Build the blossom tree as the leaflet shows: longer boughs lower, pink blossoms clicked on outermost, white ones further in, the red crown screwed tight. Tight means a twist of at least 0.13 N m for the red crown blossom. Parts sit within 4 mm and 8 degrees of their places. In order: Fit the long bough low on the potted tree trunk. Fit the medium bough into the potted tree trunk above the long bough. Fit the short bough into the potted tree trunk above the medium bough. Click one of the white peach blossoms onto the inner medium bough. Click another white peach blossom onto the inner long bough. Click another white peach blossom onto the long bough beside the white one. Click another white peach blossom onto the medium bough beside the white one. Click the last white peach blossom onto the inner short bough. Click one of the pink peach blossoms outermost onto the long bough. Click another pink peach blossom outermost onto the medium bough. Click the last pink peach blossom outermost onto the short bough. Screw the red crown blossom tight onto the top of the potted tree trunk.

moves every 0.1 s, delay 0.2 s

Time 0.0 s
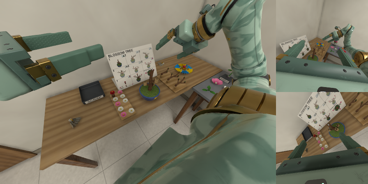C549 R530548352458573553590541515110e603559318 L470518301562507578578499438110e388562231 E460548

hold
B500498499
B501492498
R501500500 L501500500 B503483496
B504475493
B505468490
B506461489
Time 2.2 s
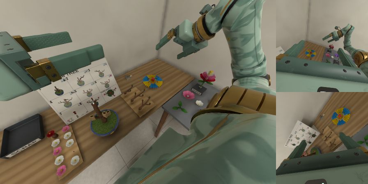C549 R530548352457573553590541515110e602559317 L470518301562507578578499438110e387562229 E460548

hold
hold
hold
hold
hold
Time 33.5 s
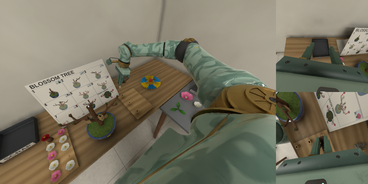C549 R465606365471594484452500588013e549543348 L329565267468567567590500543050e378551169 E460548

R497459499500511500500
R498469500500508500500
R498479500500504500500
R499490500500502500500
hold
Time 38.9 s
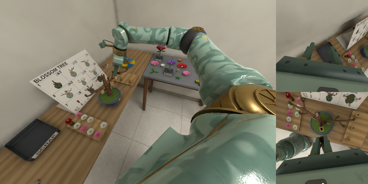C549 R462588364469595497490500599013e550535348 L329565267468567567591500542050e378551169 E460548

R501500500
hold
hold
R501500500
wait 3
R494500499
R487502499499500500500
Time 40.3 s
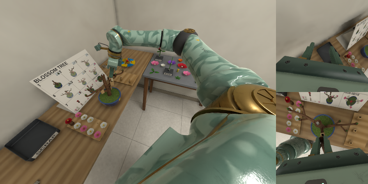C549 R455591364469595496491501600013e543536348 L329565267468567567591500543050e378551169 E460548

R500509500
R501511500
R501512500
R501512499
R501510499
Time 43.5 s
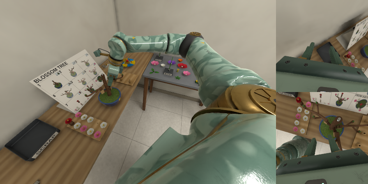C549 R456591350462592495486500599039e550539348 L329565267468567567591500542050e378551169 E460548

R489529455498494510500
R490531456497494510500
R490533458497494510500
R490536462498495509500
R490539467498495508500
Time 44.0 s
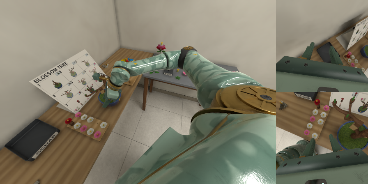C549 R451606325447584487476500597047e550551347 L329565267468567567591500542050e378551169 E460548

R492541473498496508500
R494536482498497506500e496525492
R497527491499498504500
R498516497
R500507499
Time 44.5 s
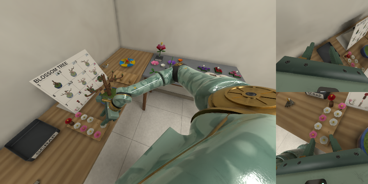C549 R445627308436574478468500595047e547568343 L329565267468567567591500542050e378551169 E460548

R500501500500500500500
hold
hold
R499506500
R497515500
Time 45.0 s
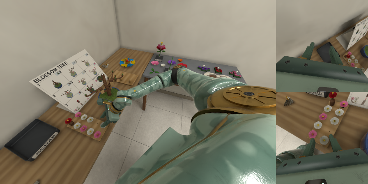C549 R445630307436573478467500594047e547570342 L329564267468567567591500542050e378551169 E460548

R495522500
R495524500
R496521499
R497516499500500500500
R498510499
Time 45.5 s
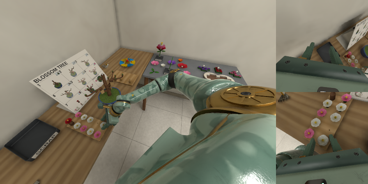C549 R443640307436573478467500594047e544575340 L329565267468567567591500543050e378551169 E460548

R499504500
hold
R500500500500500500485
hold
hold
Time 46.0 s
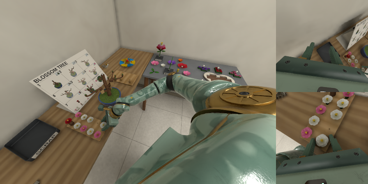C549 R442643307436573477467500594047e543577338 L329564267468567567591500542050e378551169 E460548

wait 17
R500499500
hold
R500499499
R500499499
hold
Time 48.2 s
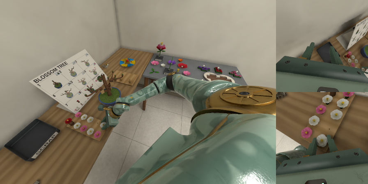C549 R442643307436574477467500594033e542577338 L329565267468567567591500542050e378551169 E460548

hold
R500494500
R500485500
R500474501500502500500
R500464504500506500500e505485507
R499457507500508500500
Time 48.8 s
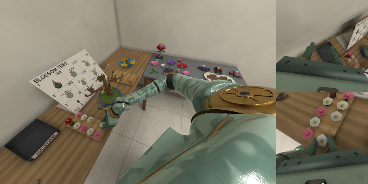C549 R442640307436573477467500594033e543576339 L329565267468567567591500542050e378551169 E460548

R498454512500510500500
R497454517500512500500
R497455523500513500500
R496458527500512500500
R495461531500513500500
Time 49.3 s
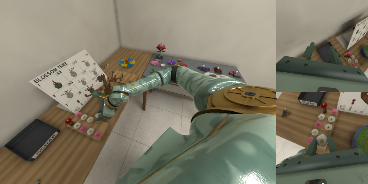C549 R441618313433573488483500599033e546568343 L329565267468567567591500542050e378551169 E460548

R494464535500513500500e498479506
R492468538500512500500e496479506
R490473539500511500500
R488479538500510500500
R488487531500507500500
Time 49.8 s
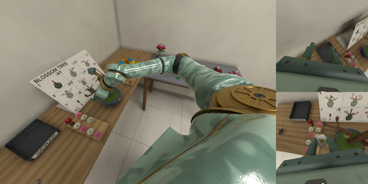C549 R438598331432574504507500600033e545557346 L329565267468567567591500542050e378551169 E460548

R488495520501504500500
R491500510501502500500
hold
R500500500
hold
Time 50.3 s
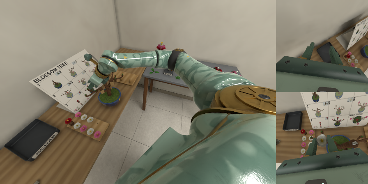C549 R431592345434574512518500598033e540554347 L329565267468567567591500543050e378551169 E460548

hold
R496501500
R489503501
R484504502
R482504503
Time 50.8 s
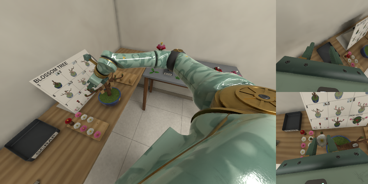C549 R430593345434574512518500598033e539554347 L329564267468567567591500542050e378551169 E460548

R483505503500501501500
R485506502
R490507501
R496507501
R500507500
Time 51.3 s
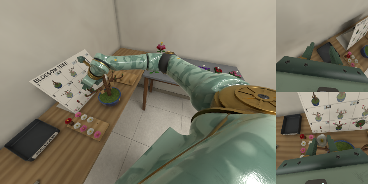C549 R421596346433574513519500598033e530556345 L329565267468567567591500543050e378551169 E460548

R501507500
R501505500
hold
hold
R501500500500500500510
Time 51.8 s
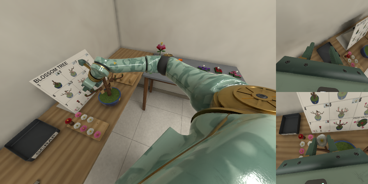C549 R420599346433573513519500598033e529558344 L329565267468567567591500542050e378551169 E460548

hold
hold
hold
R500497500
R500492500
R500487499
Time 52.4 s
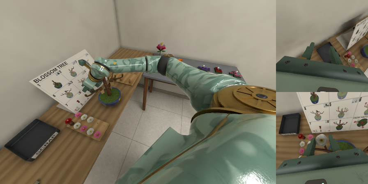C549 R420600347433573513519500598043e530558344 L329565267468567567591500542050e378551169 E460548

R501485499
R501487499
R500491500
R500496500500500500460
R500500500500500500460
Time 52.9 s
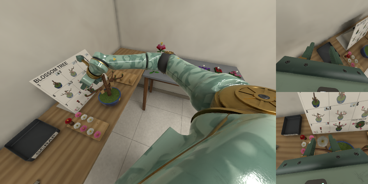C549 R420594347433573513519500598043e529555345 L329565267468567567591500542050e378551169 E460548

R501502499500500500465
R501505499
R500508500
R500509500
R501508500
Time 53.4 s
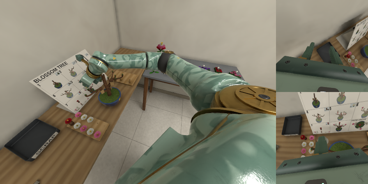C549 R420594346433573513519500598000e529555345 L329565267468567567591500542050e378551169 E460548

R501510500
R502512500
hold
R502510501
hold
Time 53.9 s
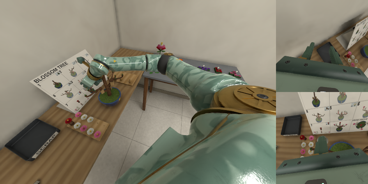C549 R420596347432572513519500598000e529557345 L329565267468567567591500542050e378551170 E460548

hold
R501499500
R502489498499499498510
R504482485500497499500
R507482469500495500523
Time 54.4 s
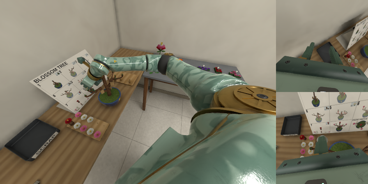C549 R420596347433573513519500598000e530557345 L329565267468567567591500542050e378551169 E460548

R509495457500492500500
R510510452500489500536e503504499
R510520451500488500500
R510524453500487500512
R509529455500486500500
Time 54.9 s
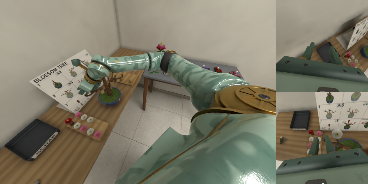C549 R424592330432573505507500600035e532555346 L329565267468567567591500542050e378551169 E460548

R508533459500486501500
R506539463499487501500
R505542469499488501500
R503544476500489500500
R502543484500490500500e497517492
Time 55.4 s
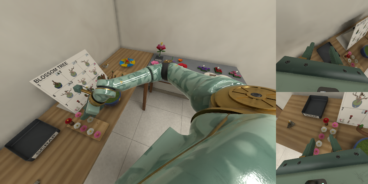C549 R428609306432572488482500598047e532566343 L329565267468567567591500542050e378551169 E460548

R501534491500493501500e497512494
R500523497500496501500
R500511499
hold
hold
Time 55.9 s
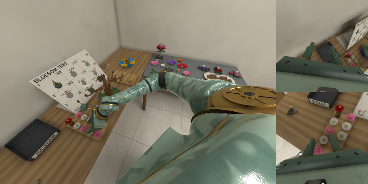C549 R429629298434572477467500594047e531575338 L329565267468567567591500542050e378551169 E460548

hold
R497509499
R494519499
R493524498500500499500
R493523498
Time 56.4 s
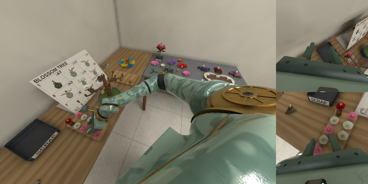C549 R428633298434572477467500594047e530576338 L329565267468567567591500542050e378551169 E460548

R495520498
R497515499
R499508500
hold
hold
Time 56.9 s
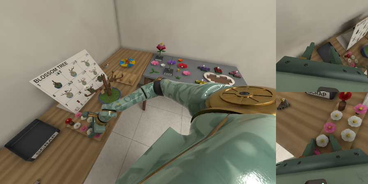C549 R425643297435572477467500594047e527582333 L329565267468567567591500542050e378551169 E460548

R500499499500500500485
hold
hold
hold
R500500500500500500496
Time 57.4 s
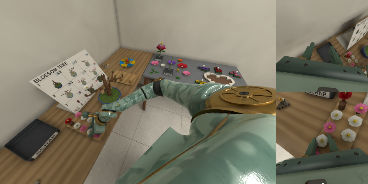C549 R425643297435572477467500594035e526582333 L329565267468567567591500542050e378551169 E460548

hold
hold
R501500500500500500496
R501500500500500500490
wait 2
R500500500500500500504
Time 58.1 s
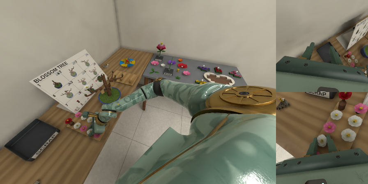C549 R425643297435572477467500594030e526582333 L329565267468567567591500542050e378551169 E460548

hold
hold
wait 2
R501499500500500500497
R501499500500500500509
R500499500
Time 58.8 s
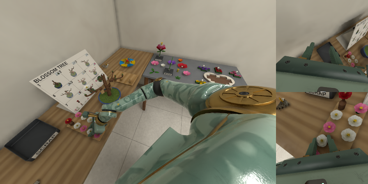C549 R425644297435572477467500594033e526582333 L329565267468567567591500542050e378551169 E460548

R500499499500500500490
hold
hold
hold
R500500500500500500504
hold
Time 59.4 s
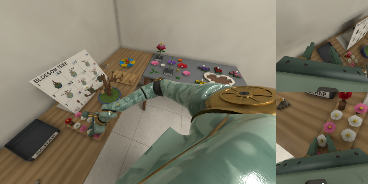C549 R425643297435572477467500594028e526582333 L329565267468567567591500542050e378551169 E460548

hold
R501489500
R501477500
R501465502
R501456503500501500500
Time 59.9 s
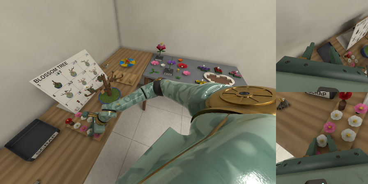C549 R425642297435572477467501594033e527581334 L329565267468567567591500542050e378551169 E460548

R502450506
R504448510500501500500
R505449515e508468515
R507450519500501500500e510467514
R509452524500502500500e514469513
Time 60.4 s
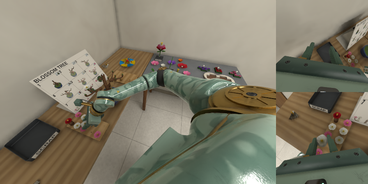C549 R426621300434572478468500595033e529570340 L329565267468567567591500542050e378551169 E460548

R510456528e517472510
R511459532500501500500e520474508
R513462536500501501500
R514467539500502500500
R515471543500502500500
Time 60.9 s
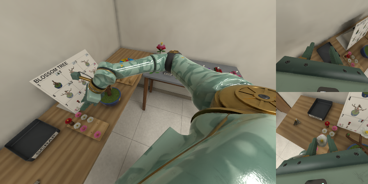C549 R431594314434572480471500596033e537554347 L329565267468567567591500542050e378551169 E460548

R516476546500502500500
R516481547
R516485549500502500500
R517490550
R517496550500502501500
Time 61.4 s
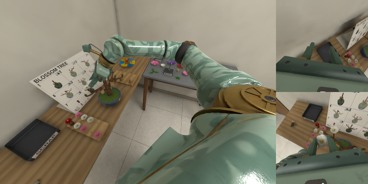C549 R439579338433572482474500596033e548546348 L329565267468567567591500542050e378551169 E460548

R516501551
R515508550501502500500
R514514549
R512523546
R510530541500502500500
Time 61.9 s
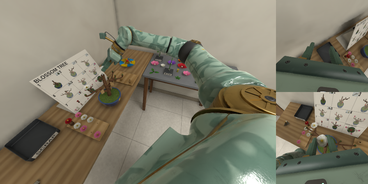C549 R447578366432572484477500597033e552546348 L329565267468567567591500542050e378551169 E460548

R506537532
R502540522501502500500
R499534512
R498524505
R499512501
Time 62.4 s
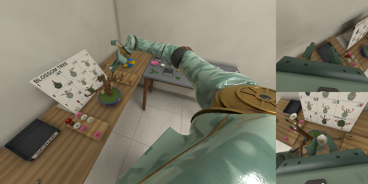C549 R452595385432571485479501598033e545552347 L329565267468567567591500543050e378551169 E460548

hold
hold
hold
hold
R493501498
R485503496
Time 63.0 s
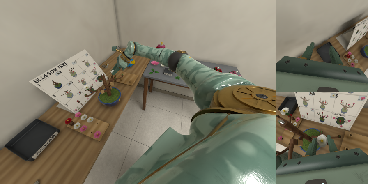C549 R451602387432572486480500598033e543555347 L329565267468567567591500542050e378551169 E460548

R481504495
R481505495
R482506496
R485506497
R491507498
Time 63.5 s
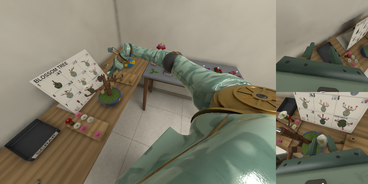C549 R444604385432572486479500598033e536556346 L329565267468567567591500543050e378551169 E460548

R497508499
R500507500
R500506500
R500504499
hold
